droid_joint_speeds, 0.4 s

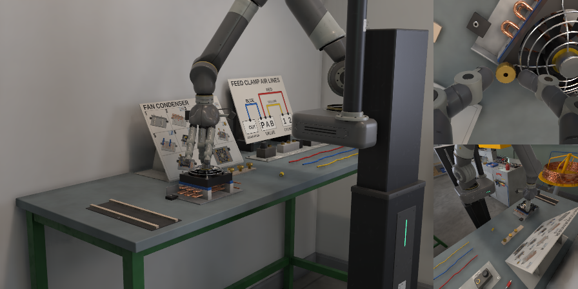R joints -29 28 12 120 -20 38 -88, 410 292 109, 0 0 -100, -61 79 0, 28, tips 0 -26 176, 30 122 160, 0 24 178, -30 122 159. Torso joints 849. Base. Camera -866 1416 466, 72 -67 -18, -68 -73 0

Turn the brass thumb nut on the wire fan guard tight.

[0.35, 0.06, 0.41, 0.00, -0.39, 0.06, -1.70, 0.82, 0.000, 0.000, 0.000, 0.000, 0.000, 0.000, 0.000, 0.000, 0.000, 0.000, 0.000, 0.000, 0.000, 0.000, 0.000, 0.000]
